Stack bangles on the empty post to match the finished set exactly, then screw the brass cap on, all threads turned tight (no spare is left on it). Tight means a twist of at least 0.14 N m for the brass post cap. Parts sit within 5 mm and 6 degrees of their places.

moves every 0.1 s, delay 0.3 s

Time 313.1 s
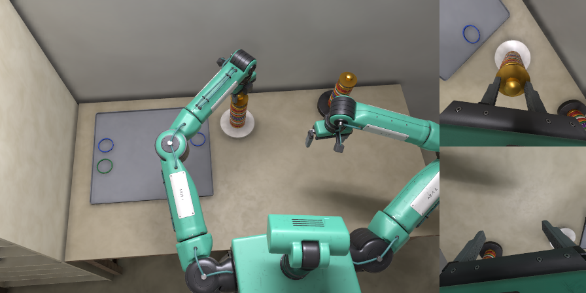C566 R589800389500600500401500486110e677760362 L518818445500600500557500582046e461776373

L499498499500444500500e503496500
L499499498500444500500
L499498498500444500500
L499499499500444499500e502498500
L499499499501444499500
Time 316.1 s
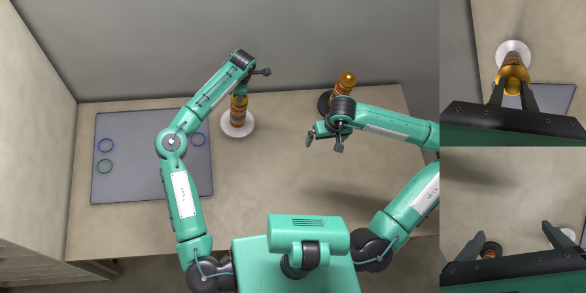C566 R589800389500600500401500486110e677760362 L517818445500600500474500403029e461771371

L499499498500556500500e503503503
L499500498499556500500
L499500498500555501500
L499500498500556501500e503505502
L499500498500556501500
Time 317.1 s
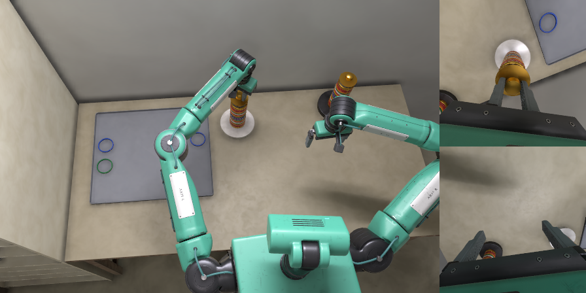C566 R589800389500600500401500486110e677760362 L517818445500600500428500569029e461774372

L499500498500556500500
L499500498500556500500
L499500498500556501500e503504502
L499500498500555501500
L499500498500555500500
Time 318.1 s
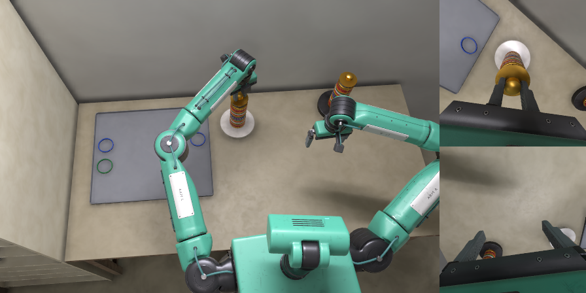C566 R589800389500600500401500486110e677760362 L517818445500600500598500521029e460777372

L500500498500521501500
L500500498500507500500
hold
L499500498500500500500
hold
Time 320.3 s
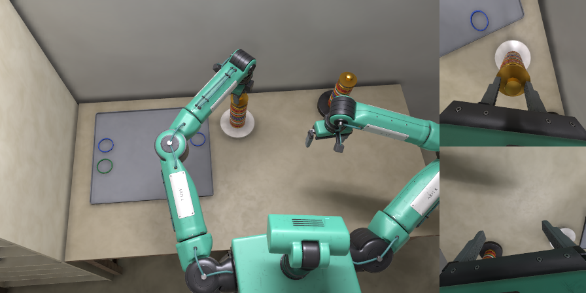C566 R589800389500600500401500486110e677760362 L517818445500600500529500596046e461776372

L499499499501444499500
L499499499501445499500e501499500
L499499498500444499500
L499498498500444500500
L499499499500444500500e504498501
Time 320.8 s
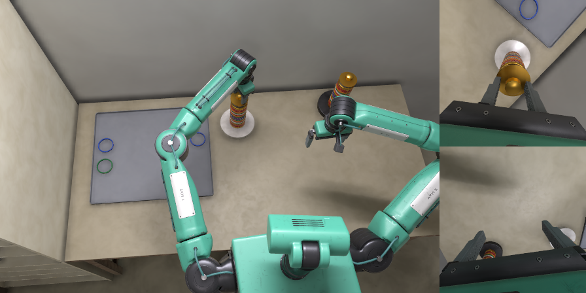C566 R589800389500600500401500486110e677760362 L517818445500600500432500573046e460774372

L499499499500444499500
L499499498500444499500e502497500
L499499498500445500500
L499498499501444500500
L499499499501444499500e501497500
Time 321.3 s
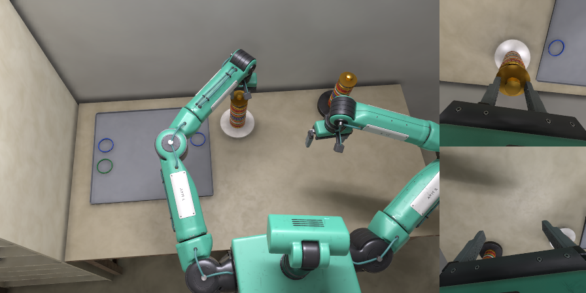C566 R589800389500600500401500486110e677760362 L517818445500600500402500478046e461773372

L499499499500445499500
L499499499500446499500
L499499498500452500500e503498500
L499499498500462500500
L500498499500479500500
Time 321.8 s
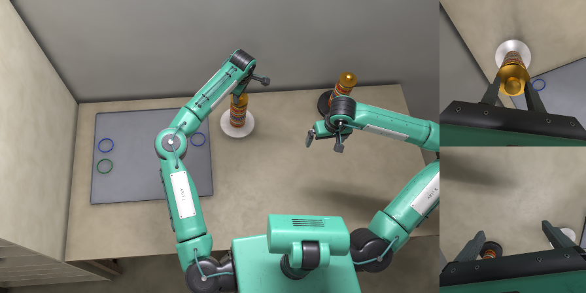C566 R589800388500600500401500486110e677760362 L517818445500600500478500403046e461771371

hold
L499499499501499500500
L499499498501500500477
hold
hold
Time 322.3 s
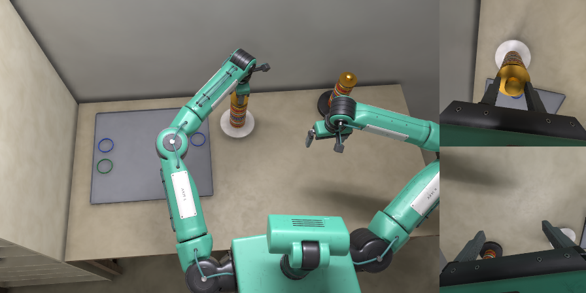C566 R589800389500600500401500486110e677760362 L517818445500600500513500401046e461770371

hold
L499499498500502500500
L499499498500514500500
L499499498500529500500
L499500498500543500500e502503502
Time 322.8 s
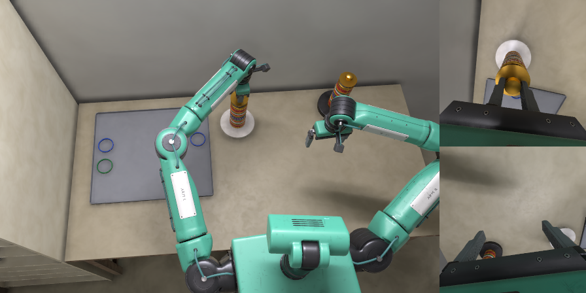C566 R589800389500600500401500486110e677760362 L517818445499600500513500401029e461770371

L499500498499551500500
L499500498499555500500
L499500498500556501500e503505502
L499500498500555501500
L499500498499556501500
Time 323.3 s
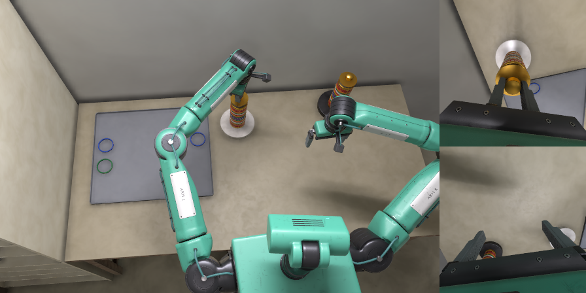C566 R589800388500600500401500486110e677760362 L517818445500600500447500415029e461772372

L499500498499556500500e504505503
L499500498499557500500
L499500498500556501500e503503502
L499500498500555501500
L499500498500555501500
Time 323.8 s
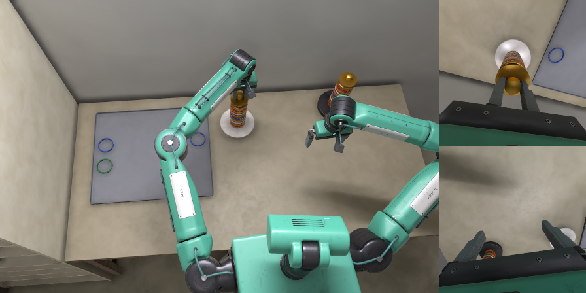C566 R589800389500600500401500486110e677760362 L517818445500600500400500503029e461774372

L499500498500556501500e503503501
L499501498500556500500
L499501498500555501500
L499501498500555501500e503504502
L499501498500556501500
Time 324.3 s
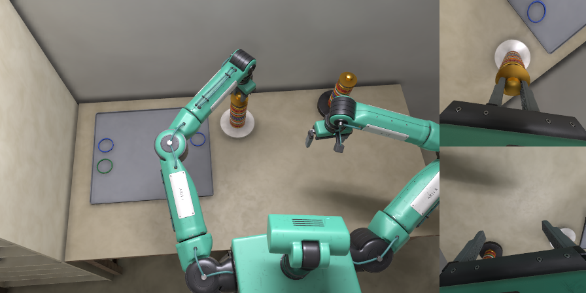C566 R589800389500600500401500486110e677760362 L517818445500600500462500592029e461775372

L499501498500556500500e502502501
L499501498500556500500
L499501498500555500500
L499501498500556501500e503503502
L499501498500556501500
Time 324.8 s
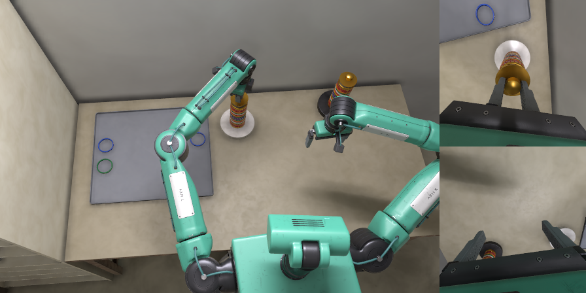C566 R589800388500600500401500486110e677760362 L517818445500600500551500586029e461776372

L499501498500555501500
L499501498499547500500e503502501
L499501498499537500500
L499501498500521500500
L499501498500507500500
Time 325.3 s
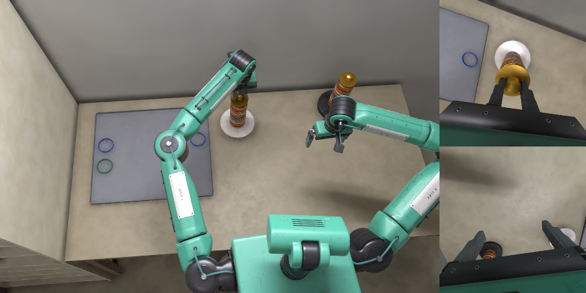C566 R589800389500600500401500486110e677760362 L517818445500600500600500495029e460777373

hold
hold
L499501498500500500517
hold
hold
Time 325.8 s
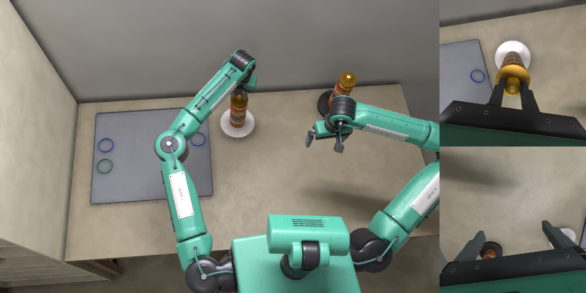C566 R589800389500600500401500486110e677760362 L517818445500600500597500476029e460777373

hold
L500499499500497500500
L500499499500485500500
L499499499500471500500
L499499499500458500500e503500501
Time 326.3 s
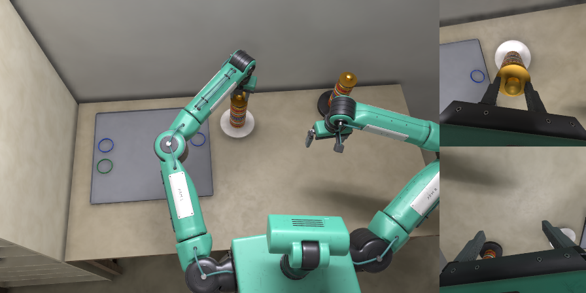C566 R589800389500600500401500486110e677760362 L517819445500600500597500477046e460778373

L499499499500449500500
L499498499500445500500e502498499
L499499498500444500500
L499499499501444500500e502498500
L499499499501444499500
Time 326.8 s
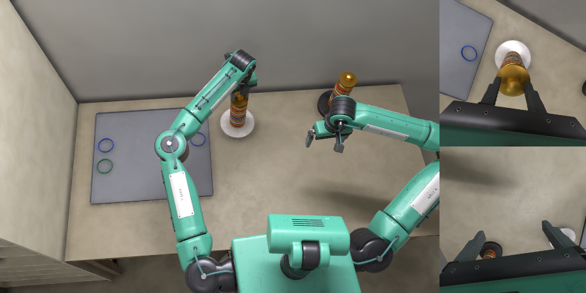C566 R589800389500600500401500486110e677760362 L517819445500600500579500561046e461777373

L499498498500444499500e502497500
L499499498500444499500
L499499499500444500500
L499499499500444500500e504499501
L500499499500444500500
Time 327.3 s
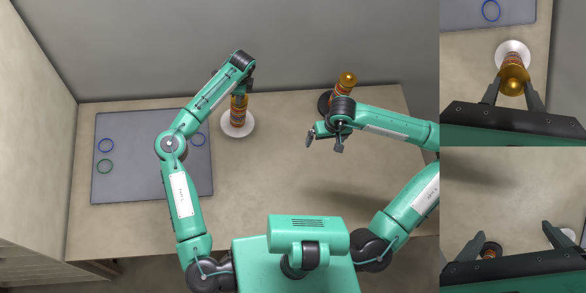C566 R589800389500600500401500486110e677760362 L517819445500600500498500600046e460776372

L500498498500444499500
L499499498500444499500e502496500
L498499499500444500500
L499498499500444500500
L500499498500444499500
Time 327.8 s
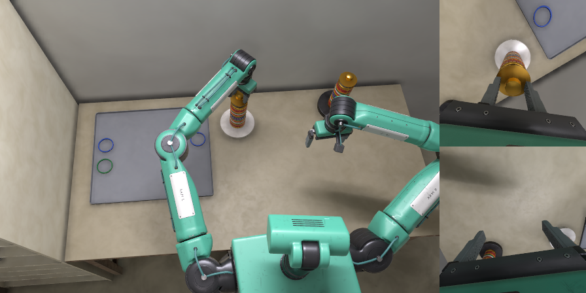C566 R589800389500600500401500486110e677760362 L517819445500600500413500549046e461774372

L499499499501444499500e501498500
L498499499501444500500
L499498499500444500500
L500499499500444499500e503497500
L499499499500445499500
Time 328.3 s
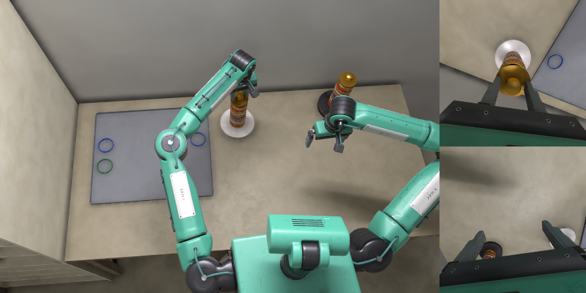C566 R589800388500600500401500486110e677760362 L517818445499600500419500441046e461773372

L499498498500446500500
L499499498500453500500e503497500
L499499499501463500500
L499499499501479500500
hold
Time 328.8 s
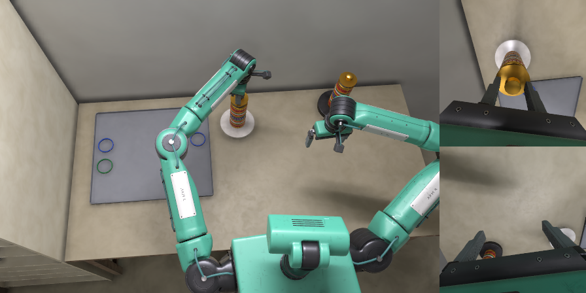C566 R589800389500600500401500486110e677760362 L517818445500600500494500400046e461771371

hold
L499499498500500500477
hold
hold
hold
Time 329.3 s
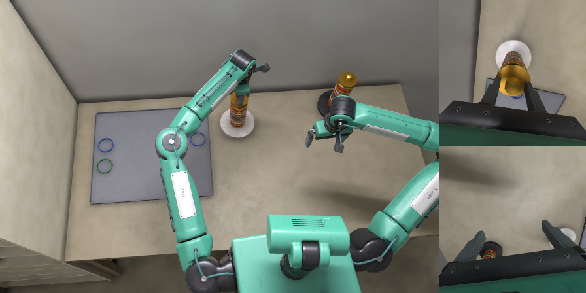C566 R589800389500600500401500486110e677760362 L517818445499600500513500401044e461770371

L499499499500503499500
L499499499500515500500
L499499499500529500500
L499499499500542500500e503503502
L499499499500551500500
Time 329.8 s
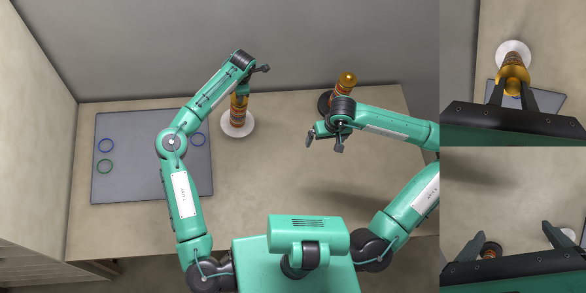C566 R589800388500600500401500486110e677760362 L517818445500600500504500400029e461771371

L499499498500555500500
L499499498500556500500e503504503
L499499498500555501500
L499499498500556501500
L499499498500556501500e504505503
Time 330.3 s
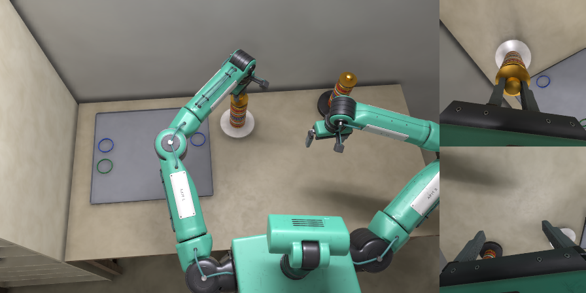C566 R589800389500600500401500486110e677760362 L517818445500600500423500436029e460772372

L499500498499556501500
L499500498499556501500e505503502
L499500498500556501500
L499500498500557501500
L499500498500556501500e503502501
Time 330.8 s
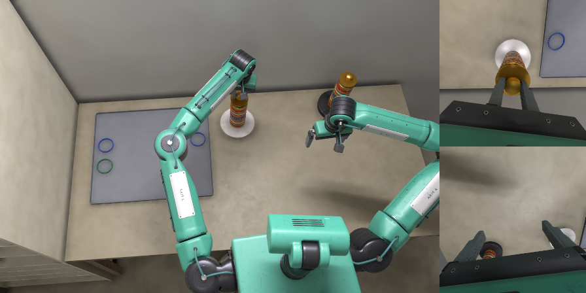C566 R589800389500600500401500486110e677760362 L517818445500600500406500533029e461774372

L499500498500556500500
L499500498500556500500
L499500498500556501500e503505502
L499500498500556501500
L499500498500556500500e502502501
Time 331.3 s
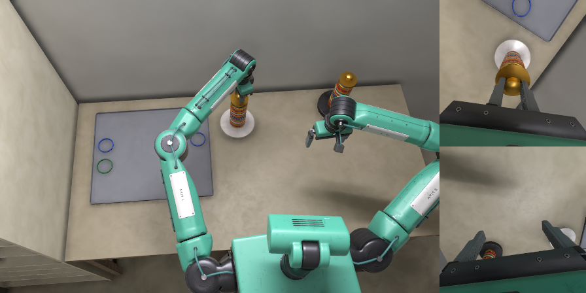C566 R589800389500600500401500486110e677760362 L517818445500600500481500598029e461776372

L499500498500556500500
L499500499500555500500
L499500499500555500500e503502501
L499500499500556500500
L499501499500555501500
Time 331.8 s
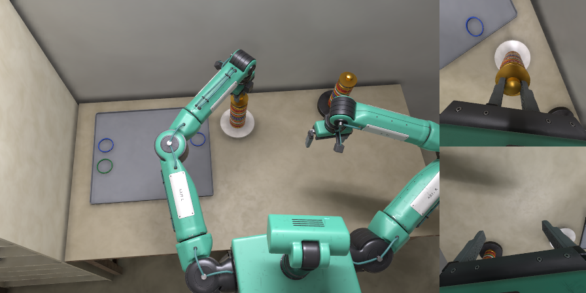C566 R589800388500600500401500486110e677760362 L517818445500600500581500558029e461777373

L499501499500547501500
L499501499500537500500e502502501
L499500499500521500500
L499500499500507500500
hold
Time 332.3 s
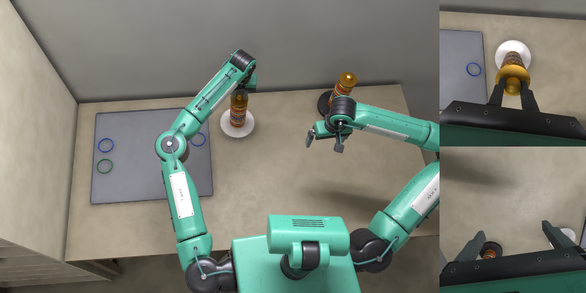C566 R589800388500600500401500486110e677760362 L517818445500600500598500482029e461778373

hold
L499500499500500500517
hold
hold
hold
L500499498501493500500
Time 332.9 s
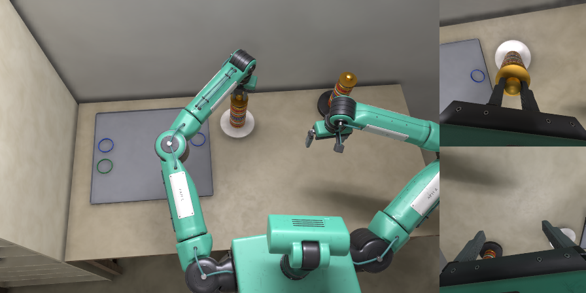C566 R589800388500600500401500486110e677760362 L517819445500600500597500475043e461778373

L500499498501482500500
L499499499500469500500
L499499499500456499500e502498500
L499499498500448499500
L499498498500445500500
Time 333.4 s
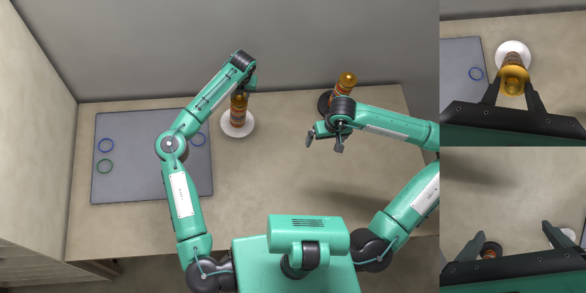C566 R589800388500600500401500486110e677760362 L517819445499600500600501494046e461778373

L499499499500445500500e504499501
L499499499500445500500
L499499499500444500500
L499499498500445500500e502499500
L499499498501444500500
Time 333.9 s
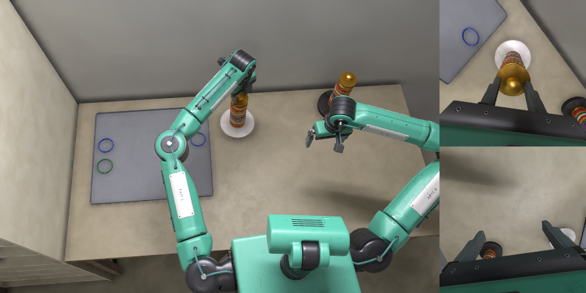C566 R589800389500600500401500486110e677760362 L517819445500600500562500579046e461777373

L499498499501444500500e502498500
L499499499500445499500
L499499499500445499500e503496500
L499499499500445499500
L500498499500445500500
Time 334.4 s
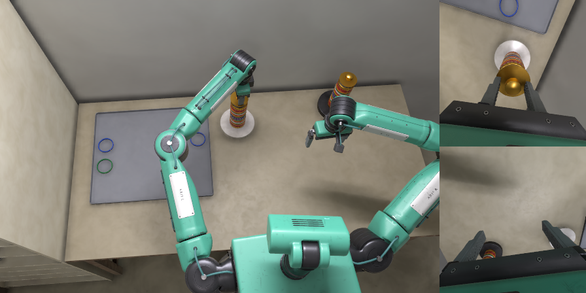C566 R589800388500600500401500486110e677760362 L517819445499600500464500593046e461776372

L499499498500444500500
L499499498500445500500e502497500
L499499499501445499500
L499499499501444499500
L499499498500445499500e502498500
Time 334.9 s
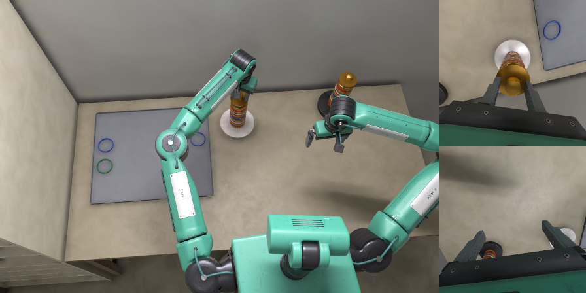C566 R589800389500600500401500486110e677760362 L517819445499600500402500518046e461774372

L499499498500444500500
L499498499500444500500
L500499499500445499500e503497500
L499499499501451499500
L499498499501461500500
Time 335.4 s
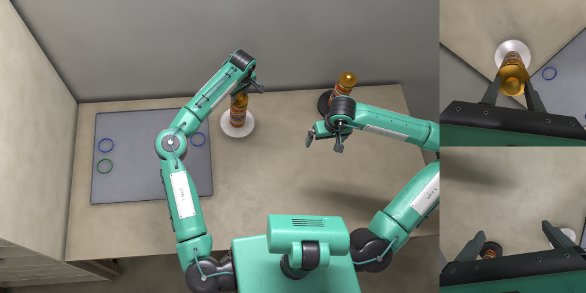C566 R589800389500600500401500486110e677760362 L517819445499600500434499425046e461772372

L499499498500475500500
L499499498500489500500
hold
L499499499
L500499499500501500477
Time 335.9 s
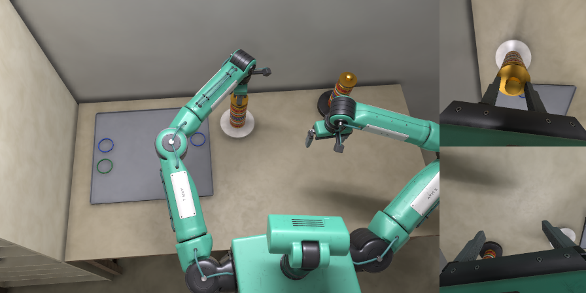C566 R589800389500600500401500486110e677760362 L517818445500600500499500400046e461771371

hold
hold
L499499499
L499499499500507500500
L499499499500519500500
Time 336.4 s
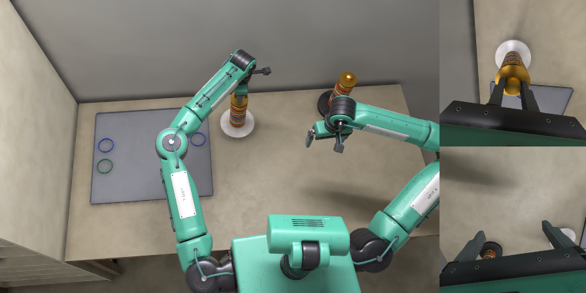C566 R589800388500600500401500486110e677760362 L517818445499600500498500400029e461771372

L499499499500533500500e502502501
L499500499500546500500
L499500499500553500500
L499500499500556500500e502504501
L499500499500556500500
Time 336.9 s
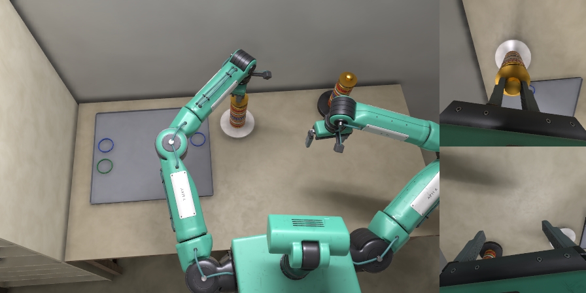C566 R589800388500600500401500486110e677760362 L517818445500600500454500411029e461772372

L499500499500556501500
L499500499500556501500e503504502
L499500499500556501500
L499500499500556501500
L499500499500556501500e503505502
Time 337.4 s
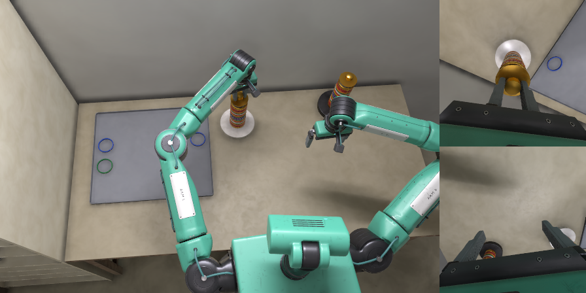C566 R589800388500600500401500486110e677760362 L517818445500600500401500484029e461774372

L499500499500556501500
L499501499500556501500e503502501
L499501499500556500500
L499501499500556500500
L499501499500556501500e503502501
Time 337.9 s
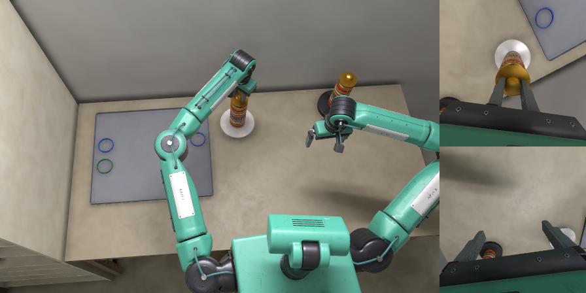C566 R589800388500600500401500486110e677760362 L517818445500600500445500583029e461775372

L499501499500555501500
L499501499500556500500
L499501499500556500500e501505501
L499501499500551500500
L499501499500541500500
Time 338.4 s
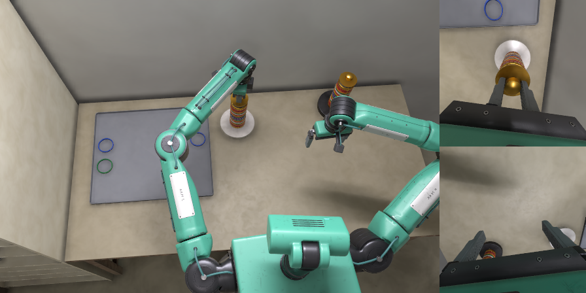C566 R589800388500600500401500486110e677760362 L517818445500600500533500594029e461777373

L499501499500527500500
L499501499500512500500
hold
hold
L499502499500512500490e502498500
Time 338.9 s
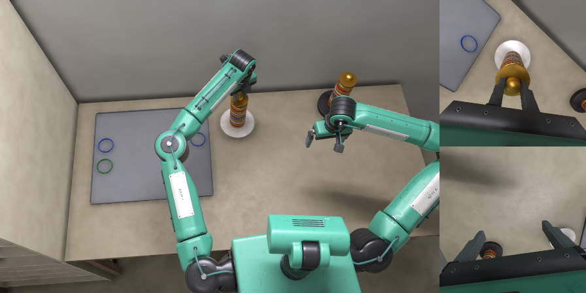C566 R589800388500600500401500486110e677760362 L517818445500600500588500548029e461778373

L499502499500524500500
L499502499500532500500
L499502499500536500500
L499503498500535501500
L499503498500530501500
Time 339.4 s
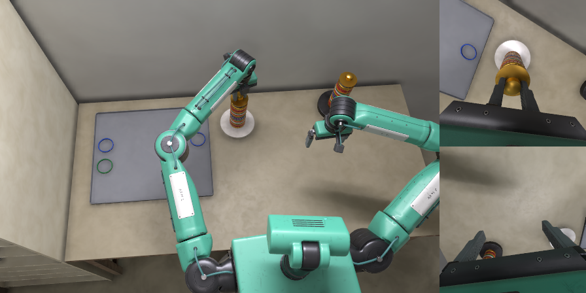C566 R589800388500600500401500486110e677760362 L517819445500600500598500519029e461777373

L499503499500518500500
L500502499e502498500
Le502499500
hold
hold
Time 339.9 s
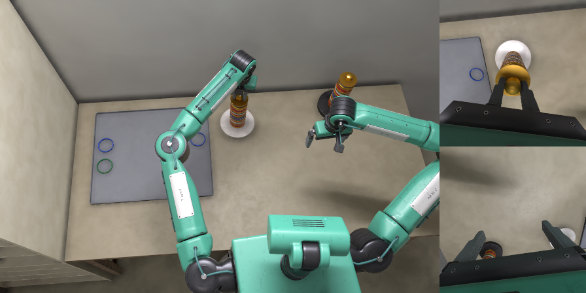C566 R589800388500600500401500486110e677760362 L517819445500600500598500478029e461778373

L499502499500500500531
hold
hold
hold
L499497498
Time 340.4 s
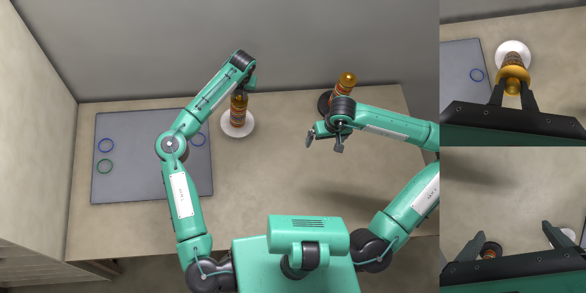C566 R589800388500600500401500486110e677760362 L517819445500600500598500478045e461778373

L499491498
L500482498
L501470496
L503462491500498500500
L510464477500495500500e498482495
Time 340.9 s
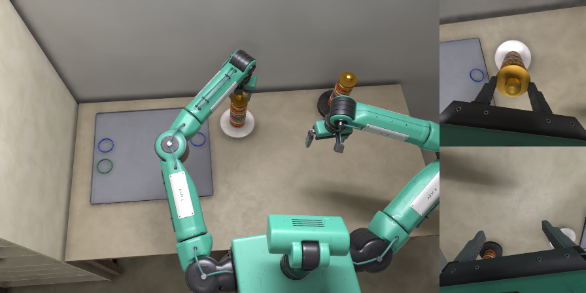C566 R589800389500600500401500486110e677760362 L517817445500600500598500478060e461776373

L516474462500492500500e490485494
L519484453500490500500e485492493
L521492450500489500500e487495494
L520496452499489500500e489490493
L518497457499490499500e492484492
